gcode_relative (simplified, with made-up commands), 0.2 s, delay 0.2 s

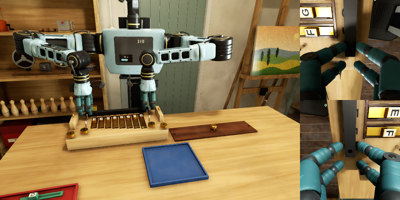R 362 -204 78, 0 0 -100, 99 15 0, 21, tips 19 -19 131, 19 19 131, -19 19 131, -19 -19 131. L 321 66 78, 0 0 -100, -99 -15 0, 14, tips 18 17 131, 19 -14 129, -19 -15 129, -19 15 130. Base. Camera 1083 46 442, -92 4 -40, 4 100 1

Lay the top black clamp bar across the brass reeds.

T1 G91 G1 X-0.2 Y-0.2 Z-0.3 A0.0 B0.0 C0.0 S19.6
T1 M100 (thumb) 0.0 2.5 0.0
T1 M100 (index) 0.0 -3.2 -0.1
T1 M100 (middle) 0.0 -2.7 0.0
T1 M100 (ring) 0.0 3.2 -0.1
T2 G91 G1 X0.0 Y0.0 Z0.0 A0.0 B0.0 C0.0 S20.5
T2 M100 (thumb) 0.0 -2.9 -0.4
T2 M100 (index) 0.0 3.3 -0.1
T2 M100 (middle) 0.0 2.5 0.4
T2 M100 (ring) 0.0 -2.7 -0.1
